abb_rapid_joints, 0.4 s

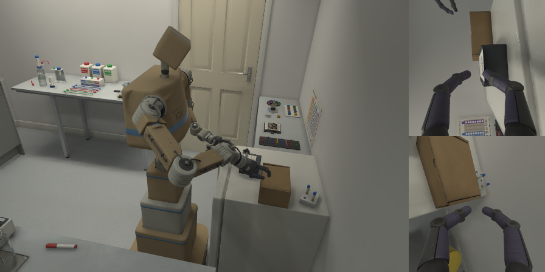R joints 59 43 -75 107 -27 -46 122, 544 -173 191, 77 27 -58, 64 -30 71, 20, tips 0 -19 146, 0 18 146. L joints -11 38 -52 99 29 16 25, 361 165 93, 86 -51 -5, -5 2 -100, 22, tips 0 19 146, 0 -19 147. Torso joints 621. Base. Camera 444 -1260 991, -15 86 -49, 98 20 4
T_ROB_R: MoveAbsJ [58.9,43.1,-75.0,106.9,-26.6,-46.2,121.6], vmax, fine, tool0;
T_ROB_R: g_MoveTo 19.6;
T_ROB_R: Set_thumb [0.0,-18.5,145.5];
T_ROB_R: Set_index [0.0,17.7,146.1];
T_ROB_L: MoveAbsJ [-10.6,37.7,-52.0,99.2,28.7,15.6,24.7], vmax, fine, tool0;
T_ROB_L: g_MoveTo 21.8;
T_ROB_L: Set_thumb [0.0,19.4,146.0];
T_ROB_L: Set_index [0.0,-19.0,146.9];
Set_torso [620.7];
Set_base [0.0,0.0,0.0];

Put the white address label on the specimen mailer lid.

T_ROB_R: g_MoveTo 21.8;
T_ROB_R: Set_thumb [0.0,-19.6,145.7];
T_ROB_R: Set_index [0.0,18.9,146.5];
T_ROB_L: MoveAbsJ [-10.1,35.7,-52.0,94.8,28.5,18.3,25.1], vmax, fine, tool0;
T_ROB_L: g_MoveTo 21.6;
T_ROB_L: Set_index [0.0,-19.1,146.8];
